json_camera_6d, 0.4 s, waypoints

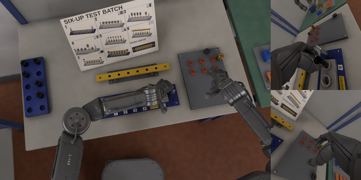R 322 -37 1029, 0 25 97, -6 -97 25, 52, tips 13 7 105, 20 71 105, 6 72 105, -8 33 56, -18 32 50. L 135 11 1116, 0 25 97, -72 67 -18, 20, tips 13 -23 104, 20 -56 105, 5 -55 105, -8 -36 47, -19 -35 42. Base. Camera 1170, 0 -25 -97
{"right": {"position": [0.322, -0.037, 1.029], "rotation": [-0.998, 0.054, -0.011, -0.055, -0.967, 0.249], "gripper": 0.052, "thumb": [0.013, 0.007, 0.105], "index": [0.020, 0.071, 0.105], "middle": [0.006, 0.072, 0.105], "ring": [-0.008, 0.033, 0.056], "little": [-0.018, 0.032, 0.050]}, "left": {"position": [0.135, 0.011, 1.116], "rotation": [0.698, 0.694, -0.178, -0.716, 0.675, -0.178], "gripper": 0.020, "thumb": [0.013, -0.023, 0.104], "index": [0.020, -0.056, 0.105], "middle": [0.005, -0.055, 0.105], "ring": [-0.008, -0.036, 0.047], "little": [-0.019, -0.035, 0.042]}, "base": [0.000, 0.000, 0.000]}

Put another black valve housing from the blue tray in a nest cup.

{"right": {"position": [0.322, -0.037, 1.029], "rotation": [-0.998, 0.055, -0.010, -0.055, -0.967, 0.249], "gripper": 0.052, "thumb": [0.013, 0.007, 0.105], "index": [0.020, 0.071, 0.105], "middle": [0.006, 0.072, 0.105], "ring": [-0.008, 0.033, 0.056], "little": [-0.017, 0.032, 0.050]}, "left": {"position": [0.132, 0.011, 1.120], "rotation": [0.679, 0.708, -0.194, -0.734, 0.659, -0.162], "gripper": 0.005, "thumb": [0.014, -0.037, 0.100], "index": [0.019, -0.050, 0.103], "middle": [0.005, -0.050, 0.103], "ring": [-0.008, -0.035, 0.048], "little": [-0.018, -0.035, 0.042]}, "base": [0.000, 0.000, 0.001]}
